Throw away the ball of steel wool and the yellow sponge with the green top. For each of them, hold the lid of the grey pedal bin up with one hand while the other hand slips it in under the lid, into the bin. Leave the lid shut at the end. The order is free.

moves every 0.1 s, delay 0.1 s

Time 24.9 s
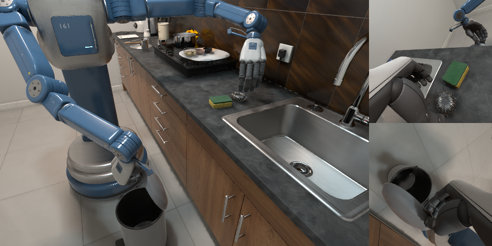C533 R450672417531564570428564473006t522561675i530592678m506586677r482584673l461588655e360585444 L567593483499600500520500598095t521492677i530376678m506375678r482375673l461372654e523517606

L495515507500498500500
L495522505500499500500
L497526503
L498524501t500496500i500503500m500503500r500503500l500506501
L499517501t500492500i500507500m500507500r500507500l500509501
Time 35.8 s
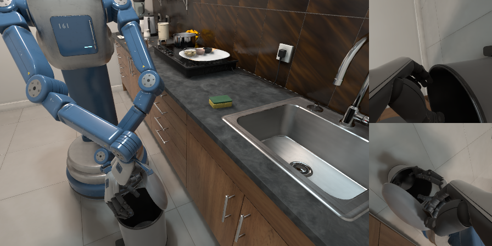C533 R450672417531564570428564473006t521560675i530591677m505585677r482584673l461588655e360584444 L432722413572569493523485596086t521487676i529381678m506380678r482379673l461377655e458597498

L469451501506510502500e519471487
L471451506507512503500e522468488
L475450511508514504500e526464490
L478450517509515504500i500499500l500499500e529462493
L484451523509516504500t500504500i500496500m500496500r500496500l500496499e531460497
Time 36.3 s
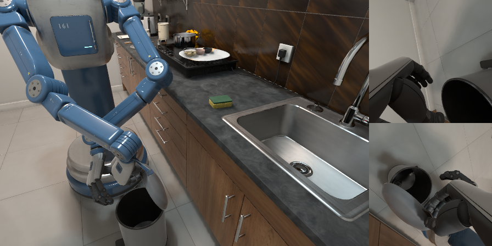C533 R450672417531564570428564473006t521560675i530591677m505585677r482584673l461588655e360584444 L416698415566573485544478587086t521487676i529380678m506380678r483379673l461377655e470581493

L490453528509516503500t500507500i500493500m500493500r500493500l500494499e532458500
L497453531509516503500l500495499e534455504
L502454534509515504500e535454509
L510454533509512504500l500499500e536452514
L516454532508509504500e535452518
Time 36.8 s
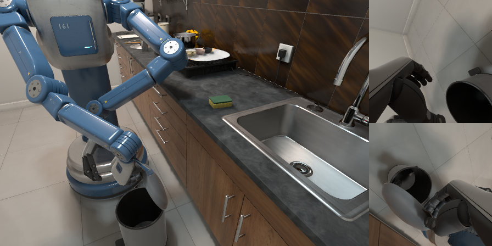C533 R450672417531564570428564473006t521560675i530591677m505585677r482584673l461588655e360584444 L411673429555580477570471566099t521494676i530374678m506373678r482373673l461371654e489558495

L521455529507507505500e535451523
L526455526506504505500
L530455521505500505500
L533455517504497505500
L536456513504494505500e527458539
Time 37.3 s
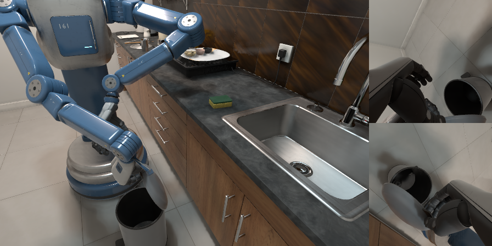C533 R450672417531564570428564473006t521560675i530591677m505585677r482584673l461588655e360584444 L424647445543588479580474554100t521494676i530373678m506373678r482372673l461370654e511530515

L538456510503492505500e524461540
L539457508502490505500e519464542
L541459506501489505500
L543461506501487505500
L545462505501486505500
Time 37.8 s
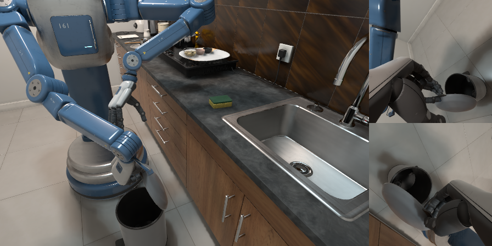C533 R450672417531564570428564473006t521560675i530591677m505585677r482584673l461588655e360584444 L444625450536592487573481565100t521494676i529373678m506373678r482372673l461370654e523513541

Rt499503499 L546464505501485506500
L548466505500484506500e508485549
L550468505500483505500e505490545
L551469506500483504500e504496545
L551472507500482505500e502501543
